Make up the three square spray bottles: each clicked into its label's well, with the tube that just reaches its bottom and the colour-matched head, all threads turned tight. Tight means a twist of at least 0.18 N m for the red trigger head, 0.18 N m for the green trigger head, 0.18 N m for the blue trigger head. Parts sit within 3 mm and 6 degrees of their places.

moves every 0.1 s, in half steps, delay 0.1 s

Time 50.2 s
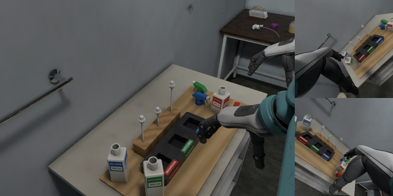C538 R590606409500600500424500565096t515488623i521606624m504606625e661604377 L539598333500600500576500435096t515512623i521394624m504394625e534572251

hold
B504500500
B514502500
B528504500
B541505501
B550506501
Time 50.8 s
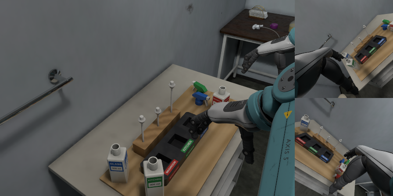C538 R583605413500600500424500565096t515488623i521606624m504606625e656604380 L532597337500600500576501435096t515512623i521394624m504394625e529572254

B556507500
B559507500
B558507501
B554506501
B546505500
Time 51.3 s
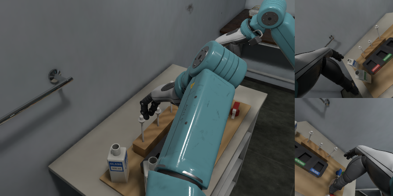C538 R556606431500600500424500565096t515488623i521606624m504606625e630604397 L505598355500600500576500435096t515512623i521394624m504394625e504572271

B536504500
B523503501
B509502501
hold
hold
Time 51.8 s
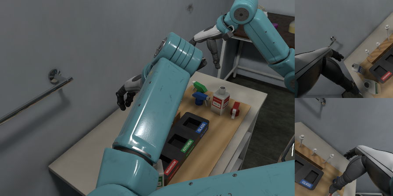C538 R544606439500600500424500565096t515488623i521606624m504606625e615604407 L493598363500600500576500435096t515512623i521394624m504394625e489572280

hold
hold
hold
hold
hold
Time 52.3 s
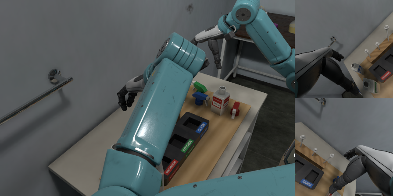C538 R544606438500600500424500565096t515488623i521606624m504606625e616604407 L494598362500600500576500435096t515512623i521394624m504394625e490572280

hold
hold
hold
hold
hold
Re496506503 Le498506504
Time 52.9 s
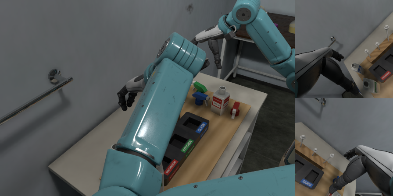C538 R544606438500600500424500565096t515488623i521606624m504606625e616604407 L494598362500600500576500435096t515512623i521394624m504394625e489572280

R500498500 L500498500
Re489510507 Le495510505
Re489512509 Le495510507
Re489514509 Le495514507
Re487512508 Le495512507
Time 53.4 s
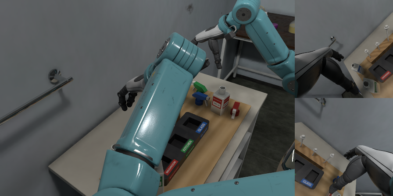C538 R544606438500600500424500565096t515488623i521606624m504606625e614606408 L494598362500600500576500435096t515512623i521394624m504394625e489574281

Re485514510 Le493512509
Re484516512 Le493514511
Re482516512 Le493516511
Re480516514 Le492518513
Re480518514 Le492518515
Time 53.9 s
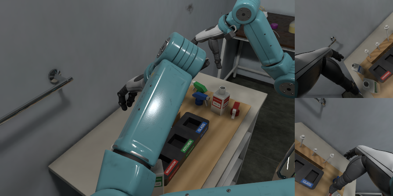C538 R544606438500600500424500565096t515488623i521606624m504606625e610610411 L494598362500600500576500435096t515512623i521394624m504394625e487578283

R500498500e480518518 Le492518515
R498496500e500504548 Le490518517
Re526486580 Le490520517
R502500502e529482578 Le490520519
Re520486563 Le490520519
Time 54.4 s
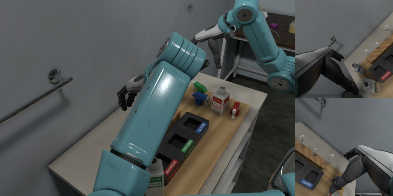C538 R544605438500600501424500565096t515488623i521606624m504606625e609612421 L494598362500600500576500435096t515512623i521394624m504394625e484583287

Re513486556 Le489520521
Re510486552 Le489520521
R500500500e508486545 Le488514519
Re507486541 Le486502512
Re503488537 Le485494508
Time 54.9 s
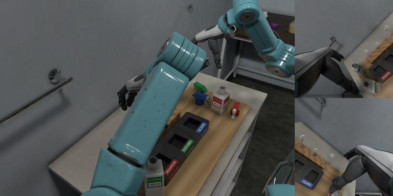C538 R544605438500600500424500565096t515488623i521606624m504606625e613608436 L494597362500600500576500435096t515512623i521394624m504394625e482588292

Re502490532 Le485494506
Re501490528 Le487494504
Re501490526 Le488494502
Re499492524 Le489494505
Re497494522 Le489496505
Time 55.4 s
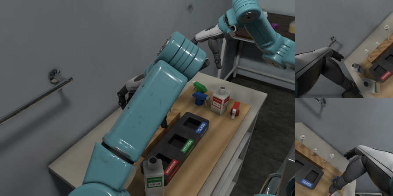C538 R544605438500600500424500565096t515488623i521606624m504606625e613605444 L494597362500600500576500435096t515512623i521394624m504394625e478587294

R500500500e496496520 Le491498505
Re496498518 Le493500505
Re498496516 Le493500505
R500500500e498496514 Le496500503
Re499498512 Le496500503
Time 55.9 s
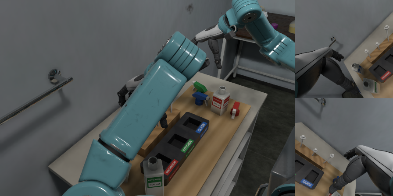C538 R544605438500600500424500565096t515488623i521606624m504606625e612603449 L494597362500600500576500435096t515512623i521394624m504394625e476586295

Re499498510 Le496500501
Re497500510 Le498502502
R500500500e497500508 Le498502502
Re499500508 Le498502502
Re499498506 L500502500e498502502
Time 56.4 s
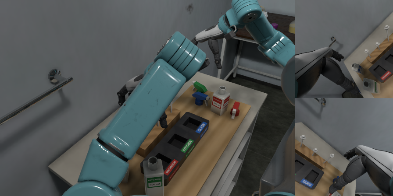C538 R544605438500600500424500565096t515488623i521606624m504606625e611603452 L494597362500600500576500435096t515512623i521394624m504394625e475586296

R500502500e499500506 Le500502502
Re500500504
hold
R500500500e500500502 Le500500500
R500502500e498500502 L500502500
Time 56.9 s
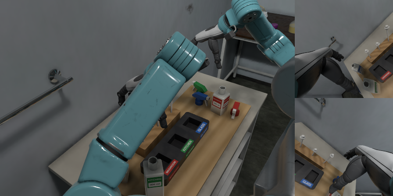C538 R544605438500600500424500565096t515488623i521606624m504606625e611602453 L494597362500600500576500435096t515512623i521394624m504394625e475587296

hold
hold
hold
hold
hold
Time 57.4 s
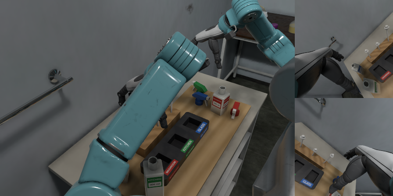C538 R544606438500600500424500565096t515488623i521606624m504606625e611602454 L494597362500600500576500435096t515512623i521394624m504394625e475587296

hold
hold
R509512507t500504501i500496501m500496500e522502505 L489500491e499494478
R518528514t500510501i500490501m500490500e547502508 L472500478e498490453
R533548524500502500500t500510501i500487501m500488500e580504508 L451500458e502490420
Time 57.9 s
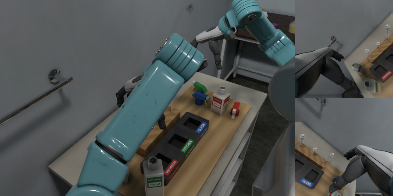C538 R546609440500600500424500565093t515493624i521600625m504602625e615603454 L491598360500600500576500435096t515512623i521394624m504394625e474586292

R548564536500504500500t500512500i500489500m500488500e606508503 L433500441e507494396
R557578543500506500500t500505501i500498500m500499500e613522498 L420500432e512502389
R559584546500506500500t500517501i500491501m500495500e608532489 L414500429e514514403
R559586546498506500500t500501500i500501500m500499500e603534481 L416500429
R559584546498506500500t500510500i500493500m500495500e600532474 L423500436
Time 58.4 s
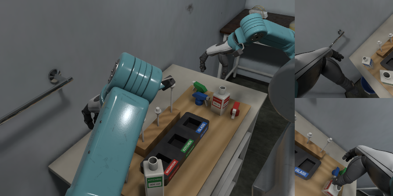C538 R559626449500600500427500568066t515509626i521588626m504592625e638607454 L473598345500600500576500435096t515512623i521394624m504394625e476587270

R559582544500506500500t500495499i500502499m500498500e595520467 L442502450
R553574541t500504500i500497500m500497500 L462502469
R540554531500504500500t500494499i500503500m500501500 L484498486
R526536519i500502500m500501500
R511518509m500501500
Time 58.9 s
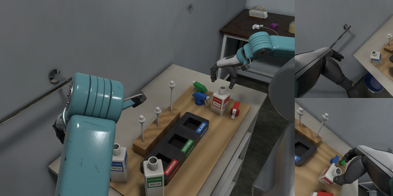C538 R572645459500600500430500571066t515507625i521588626m504589625e660611446 L462598335500600500576500435096t515512623i521394624m504394625e478592260

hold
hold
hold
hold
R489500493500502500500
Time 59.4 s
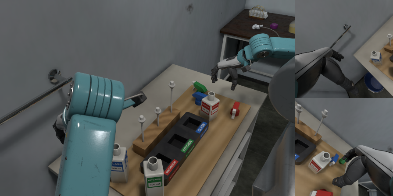C538 R573646460500600500430500571070t515504624i521589626m504590625e662611445 L462598335500600500576500435096t515512623i521394624m504394625e478592260

R476500483500506500500
R457500472500510500500 L498502500
R446500463500512500500
R454500468500512500500
R468500478500510500500 L500500500
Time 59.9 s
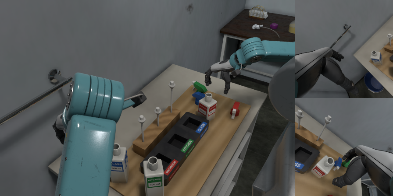C538 R563646454500600500435500576070t515504624i521589626m504590625e652614450 L461598335500600500576500435096t515512623i521394624m504394625e478592260

R485500488
hold
hold
hold
R491500495
R483500490
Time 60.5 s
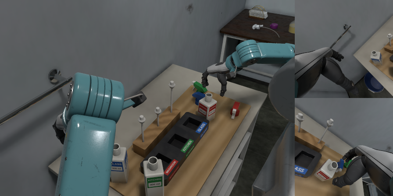C538 R561646451500600500438500578070t515504624i521589626m504590625e644616452 L462598335500600500576500435096t515512623i521394624m504394625e478592260

R479500487
R481500488
R487500492
hold
hold
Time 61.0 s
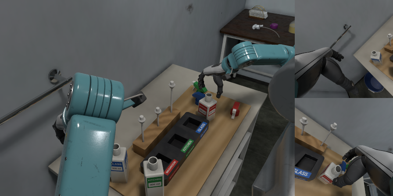C538 R556646449500600500438500578070t515504624i521589626m504590625e639617454 L461598335500600500576500435096t515512623i521394624m504394625e478592260

hold
R500510500
R500524500
R500538500
R500546500t500504500i500499500m500497500e510508497
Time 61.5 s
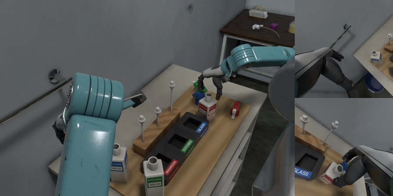C538 R556649449500600500438500578070t515504624i521589626m504590625e639618453 L462598335500600500576500435096t515512623i521394624m504394625e478592260

R502552500502502500500t500506500i500496500m500495500
R502550500t500506500m500495500
R500540500t500505500i500496500m500495500
R500526500t500505500i500496500m500495500
R500514500t500504500i500496500m500495500
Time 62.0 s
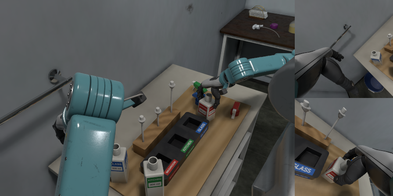C538 R556661449500600500439500579058t515511624i521585626m504583625e641621453 L462598335500600500576500435096t515512623i521394624m504394625e478592260

Rt500504500i500496500m500495500
Rt500499500i500495500m500499500
Ri500495500
Rt500501500i500500499m500499500
Rt501515499i500494499m500495499
R500498500t502527495i500486498m500491498
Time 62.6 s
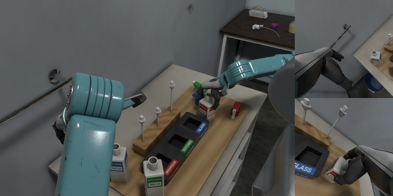C538 R556662449500600500439500579053t515511624i521579626m504580626e641622452 L462598335500600500576500435096t515512623i521394624m504394625e478592260

R500484500t502534492i499480496m500488497
R498466500500498500500t502531492i499479496
R495436495t502532492i499477496m500486497
R489412489500496500500
R477408473500494500500
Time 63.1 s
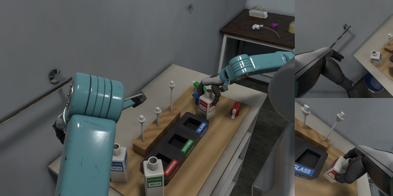C538 R556655448500600500438500578047t515516624i521578625m504579625e640619453 L462598335500600500576500435096t515512623i521394624m504394625e478592260

R463422455500492500500e430472511
R446456435500490500500e408482507
R433490419498490498500e393492501
R428508412498490500500e392486493
R428512412500490500500e397472485
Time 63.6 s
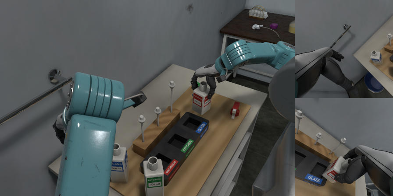C538 R543640432500600500431501573047t515516624i521577626m504578625e614613454 L462598335500600500576500435096t515512623i521394624m504394625e478592260

R428512412500490500500e400466477
R428512410500490500500e403464472
R428514412500492502500e402474462
R428514412498492502500e405488454
R428512412498490500500e408498446
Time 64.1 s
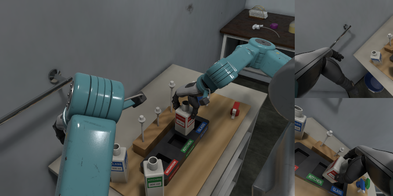C538 R525643411501600500426500567047t515516624i521577626m504578625e592606448 L461598335500600500576500435096t515512623i521394624m504394625e478592260

R430512413500490500500e413502441
R432516417500490502500e423506440
R439522426500490502500e436508444
R458524448
R477524471500496502500
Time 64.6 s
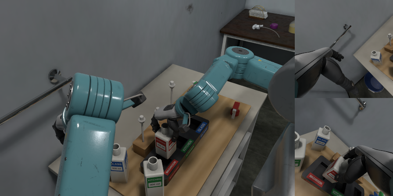C538 R506648387501600500420501560047t515516624i521577626m504578625e568607430 L461598335500600500576500435096t515512623i521394624m504394625e478592260

R489514489
hold
R500500500
hold
R502502500498500500500
R502504500496498501500t501534491i500479495
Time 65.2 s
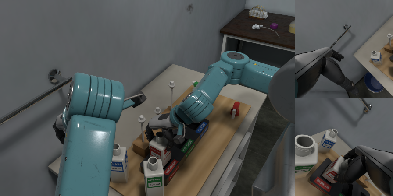C538 R504651385500600500420500559048t515515625i521578626m504578626e567608429 L462598335500600500576500435096t515512623i521394624m504394625e478592260

R502508502
R502514502498498502500
R500518500
R500520500
R500520500
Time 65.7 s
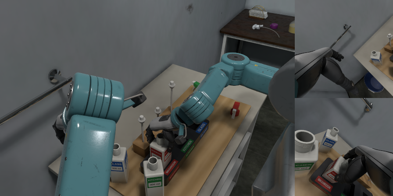C538 R504653385499600497419501558049t515515624i521578626m504579626e569611431 L462598335500600500576500435096t515512623i521394624m504394625e478592260

R500518500
R500518500
R500520500
R500520500
R500518500
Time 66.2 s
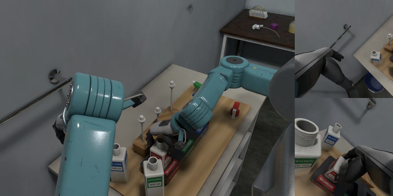C538 R504659385499600497419501558049t515515624i521578626m504579626e569615431 L462598335500600500576500435096t515512623i521394624m504394625e478592260

R500518500
R502524500
R502530500
Rt503535491
R502528500
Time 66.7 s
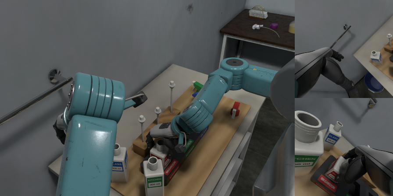C538 R504661385498600497419500558049t514514624i521577625m504578625e569616431 L462598335500600500576500435096t515512623i521394624m504394625e478592260

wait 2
R502518500t502518497i500489498m500494499
R502512500t500501500i500500501m500499500e500496500
R502512500t500499500i500501500m500501500
Rt500499500i500501500m500501500
R502506500t500499500i500501500m500502500
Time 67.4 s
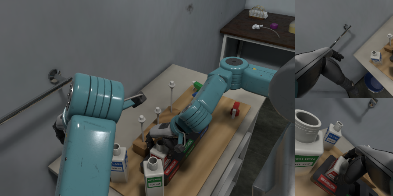C538 R504661385499600497419501558052t514512624i521579626m504579625e569615431 L461598335500600500576500435096t515512623i521394624m504394625e478592260

Rt500498500i500502500m500502500
Rt500492500i500508500m500508500
R500498500i500512499m500510500
R500488500t501495500i500507500m500506500
R500472500
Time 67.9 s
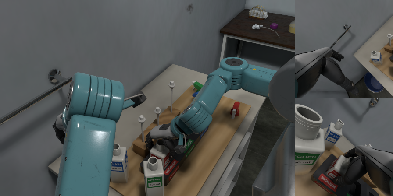C538 R504662385499600497419501558067t514506624i521587625m504587625e569615431 L462598335500600500576500435096t515512623i521394624m504394625e478592260

R500452500i500499500
R500434500
R499428494500496500500
R496430485500488498500
R491440463500470498500
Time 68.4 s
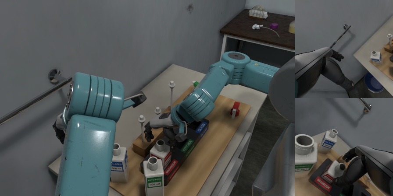C538 R504649385499600497418501557070t515504624i521589625m504589625e568609431 L462598335500600500576500435096t515512623i521394624m504394625e478592260

R485450440502454500500e486466480
R483460427502446500500
R481466423502444500500
R481470425502444502500
R483474429502448502500
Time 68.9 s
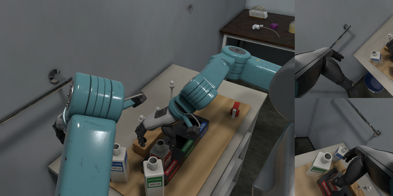C538 R500635367501600499401501516070t515504624i521589625m504589625e563601423 L462598335500600500576500435096t515512623i521394624m504394625e478592260

R487480446500462500500e489480478
R492488465500476500500e496470485
R496494485500488502500e500482496
R499498496e502498502
R500500502498500500500e502498502
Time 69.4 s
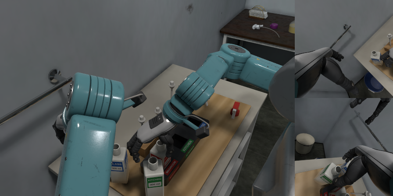C538 R498631357500600500401500490070t515504624i521589625m504589625e562597420 L462598335500600500576500435096t515512623i521394624m504394625e478592260

R500500500
hold
R500504500
R500512500
R500522500e502498502
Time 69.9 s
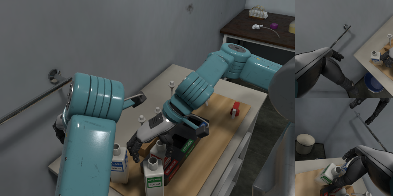C538 R498631357500600500401500490070t515504624i521589625m504589625e562597420 L462598335500600500576500435096t515512623i521394624m504394625e478592260

R500536500e503496504
R500548500t500504500i500496500m500497500e501506504
R500554500t500506500i500494500m500495500
R500550500i500494500m500495500
R500540500t500505500i500494500m500495500
